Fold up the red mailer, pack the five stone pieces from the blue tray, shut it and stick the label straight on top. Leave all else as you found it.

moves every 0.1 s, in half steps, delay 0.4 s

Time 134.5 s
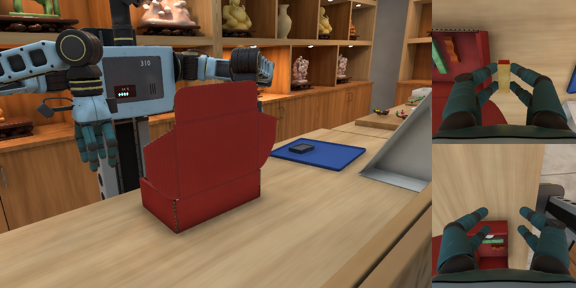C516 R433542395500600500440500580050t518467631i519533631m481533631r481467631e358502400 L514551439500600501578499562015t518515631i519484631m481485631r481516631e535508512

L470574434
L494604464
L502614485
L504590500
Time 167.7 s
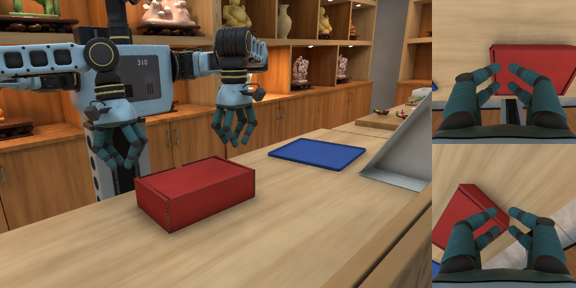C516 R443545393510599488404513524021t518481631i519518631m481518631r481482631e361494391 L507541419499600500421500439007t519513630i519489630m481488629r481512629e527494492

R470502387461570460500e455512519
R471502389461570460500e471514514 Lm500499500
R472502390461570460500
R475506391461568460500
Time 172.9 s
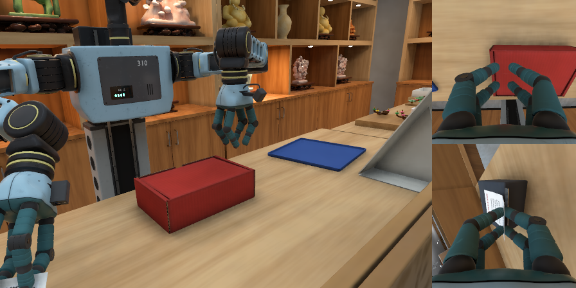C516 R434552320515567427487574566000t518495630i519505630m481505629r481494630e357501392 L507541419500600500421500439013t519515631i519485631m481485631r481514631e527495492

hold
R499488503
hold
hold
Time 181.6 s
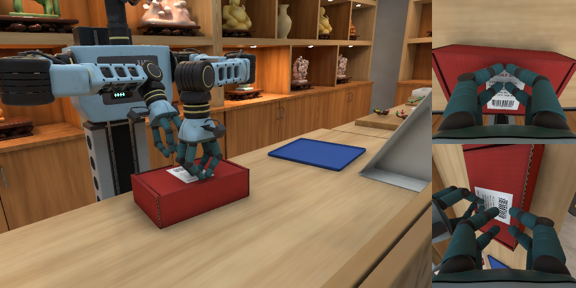C516 R468550432535583456449556565014t518485631i519516631m481515631r481485631e404501395 L485558409500600499421499438002t518510628i519492628m481491629r481509629e516502479

R455444504514510510500e473448491 L501488502e497498499
R435428486518512514500i500506500e443442481 L489486509502506499500i500495502e502488499
R428434464519510516500e413456474 L477492519502514499500
R426444442518506514500 L477504519t500502501i500497501m500498501r500502501
R427456428517502513500 L483518515
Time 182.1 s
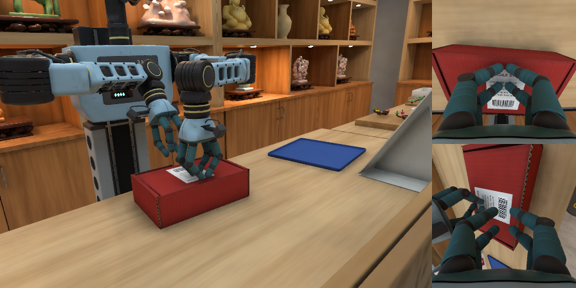C516 R465546432532585458449553568025t518479631i519520631m481520631r481480632e402498394 L485558409500600499421499438006t518511629i519489629m481488630r481511630e516502479

R429464417517500513500 L490520514
R432468413517500513500 L487516520r500501500
R432470413516500514500 L484516527t500502501i500499501
R435470418515500512500 L481514530r500502500
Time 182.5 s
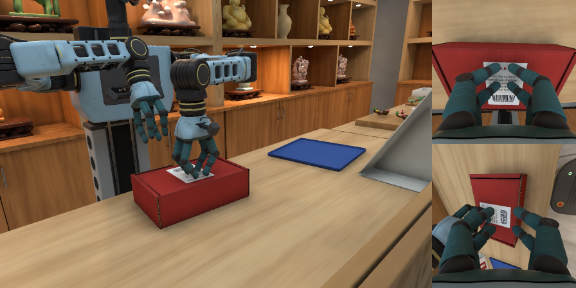C516 R455537426524591466449542575029t518477631i519523631m481523631r481477631e391493391 L483557411500600500418500443012t518514631i519486630m481486631r481514631e517501480

R455478443511502510500 L481514530t500503501
R477488470 L481514530t500504502i500497502m500498501r500502501
L482514532r500502501
L482514532
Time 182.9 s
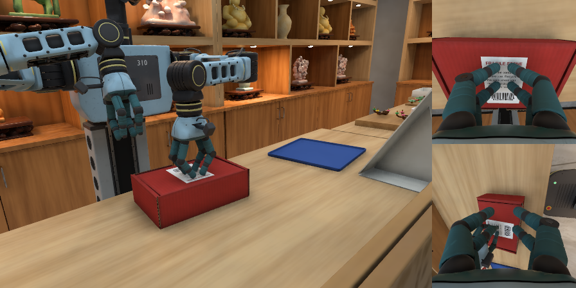C516 R442531410517596476446529579029t518477631i519523631m481523631r481477631e365493390 L480558414501600499418500443010t519513630i519487630m481486631r481514631e518501481

L481514533t499504502i500496502m500498501
L481514533
L481514533i500496502
L483514529t499510501i500490501m500492500r500507500
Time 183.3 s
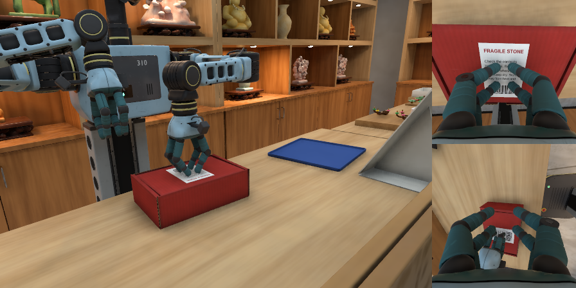C516 R438530406515597479446526580029t518477631i519523631m481523631r481477631e361494391 L477558418501600499418500443011t519514631i519487631m481486631r481515631e520501483

L489514524t499520501i500480501m500483500r500516500
L492514514t499521500i500478500m500481499r500517499
Lt499519500i500479500m500484499r500515499
Lt499514500i500483500m500490499r500506500
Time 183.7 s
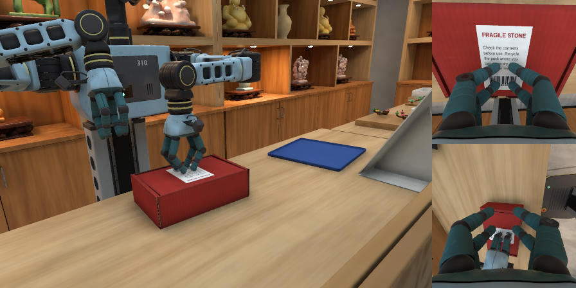C516 R438530406515597479446526580029t518477631i519523631m481523631r481477631e361494391 L474558423501600498418500443014t519515631i519486631m481484631r481517631e521501484

Lt500505500i500495501m500500499r500498500
Lt500491499i500513498m500515498r500486498
Lt501484498i500524495m500525496r500477495
Lt500481496i500529493m500525494r500476493
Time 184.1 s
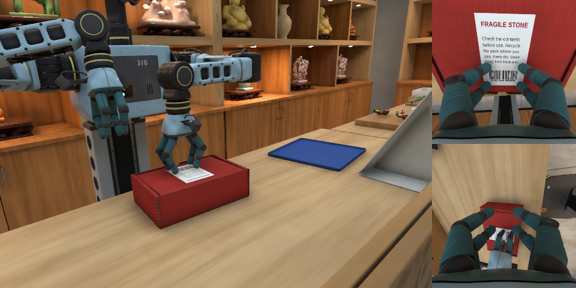C516 R438530406515597479446526580029t518477631i519523631m481523631r481477631e361494391 L473558424501600499418500443048t518533630i519469630m481465630r481534631e521501484

L508510495t500484497m500518495r500483495
L516508488503500501500t500506503i500486504m500487504r500514504
L521506480t500512505
L521506477t500517505
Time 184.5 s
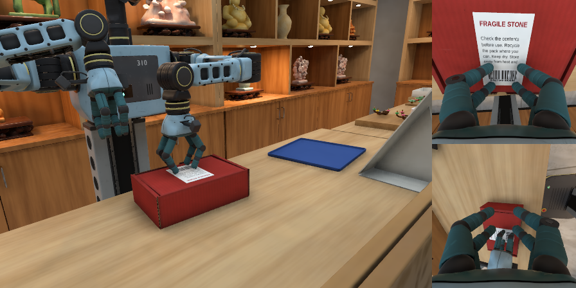C516 R438530406515597479446526580029t518477631i519523631m481523631r481477631e361494391 L473558424500600499417500444020t519523629i519486627m481485627r481514627e521502484

R500500500 L521510473t501516504i500487503m500490502
L523512472t501514503i500490502m500493501
L521512470i500491502m500494501r500501500
L523514472t501509501m500499500
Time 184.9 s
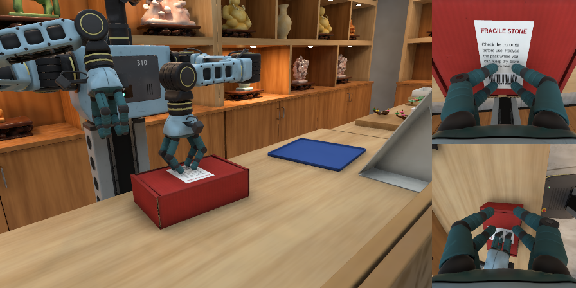C516 R438530406515597478446526580029t518477631i519523631m481523631r481477631e361494391 L475558422500600499417499444028t518523630i519478630m481477630r481525631e520501483

L521514473t501506501
L521514473t501503501m500502500
L523514472t501500500i500497501
L522508475t500498500i500498501
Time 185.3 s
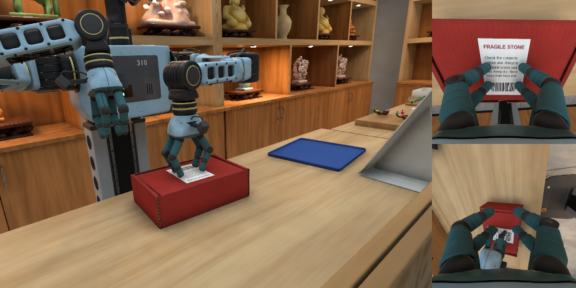C516 R438530406515597479446526580029t518477631i519523631m481523631r481477631e361494391 L478558417500600499417499444046t518533632i519470631m481470632r481528631e519501482

L517472482t500496500i500499501
L515430498t500495500i500500501
L523402526t500495499i500502500
L539400558t500496499i500503499
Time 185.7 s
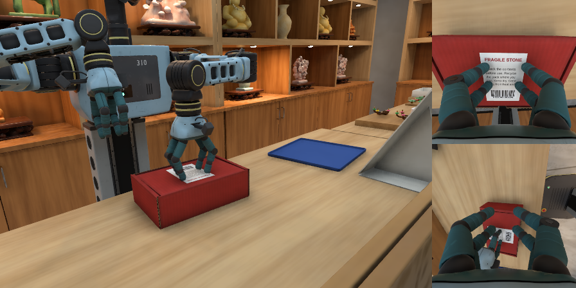C516 R438530406515597478446526580029t518477631i519523631m481523631r481477631e361494391 L481557413500600499417500444050t519535632i519469631m481472631r481528631e517501480

L556420583i500503499
L568436594
L576446599
L577450601i500501500
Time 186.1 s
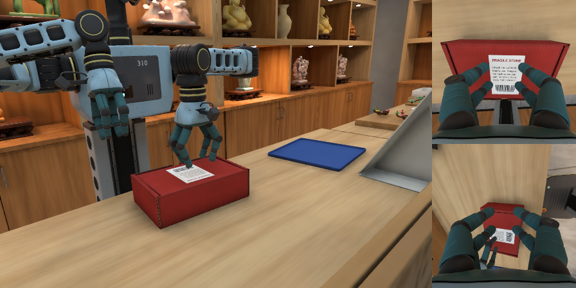C516 R438530405515597479446526580029t518477631i519523631m481523631r481477631e361494391 L485545415500600500417500444044t519530631i519469632m481472631r481528631e520495483

L577448601
L572452597
L551466570
hold
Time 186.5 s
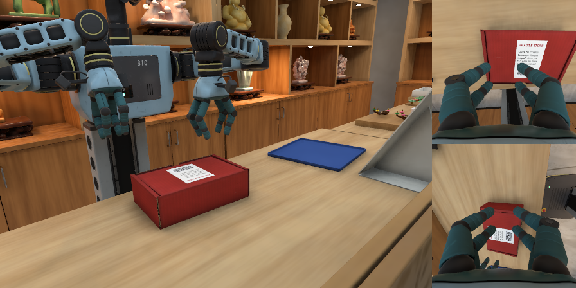C516 R439530406515597479446526580029t518477631i519523631m481523631r481477631e361494391 L497535431500600499417499444041t519529631i519471631m481472631r481528631e531492499

L507494512
hold
hold
hold
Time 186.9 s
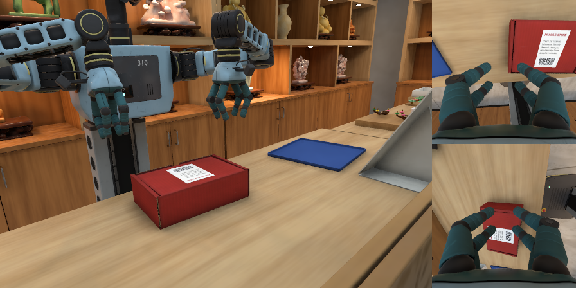C516 R439530406514597479446526580029t518477631i519523631m481523631r481477631e361494391 L506529443500600499417499444041t519529631i519472631m481472631r481528631e536491512

hold
hold
R498498504 L502500503
hold
hold
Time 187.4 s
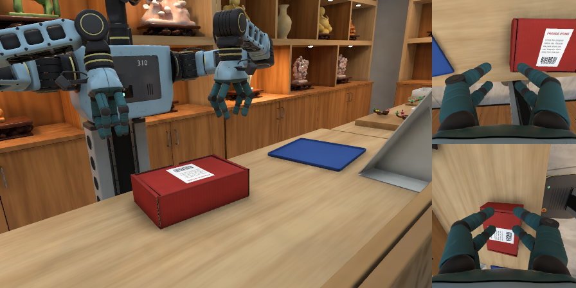C516 R439530406514597479446526580029t518477631i519523631m481523631r481477631e361494391 L506529443500600500417500444041t519529631i519472631m481472631r481528631e536491512

hold
hold
hold
hold
hold
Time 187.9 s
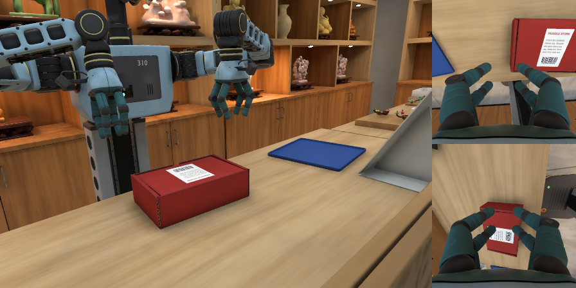C516 R438530406514597479446526580029t518477631i519523631m481523631r481477631e361493391 L507529444500600500417500444041t519529631i519472631m481472631r481528631e536491512

hold
hold
hold
hold
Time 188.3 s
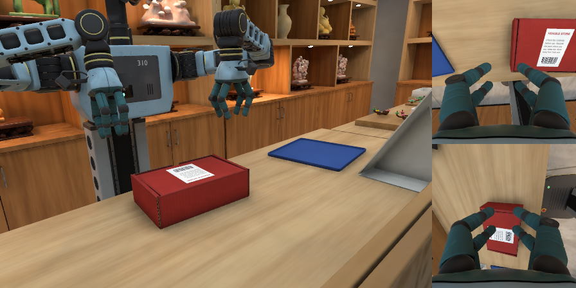C516 R438530406514597479446526580029t518477631i519523631m481523631r481477631e361493391 L507529444500600500417500444041t519529631i519472631m481472631r481528631e536491512

hold
hold
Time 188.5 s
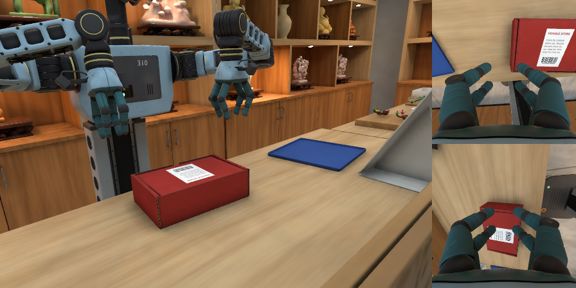C516 R438530406514597479446526580029t518477631i519523631m481523631r481477631e361493391 L507529444500600500417500444041t519529631i519472631m481472631r481528631e536491512

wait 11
L498498501
done
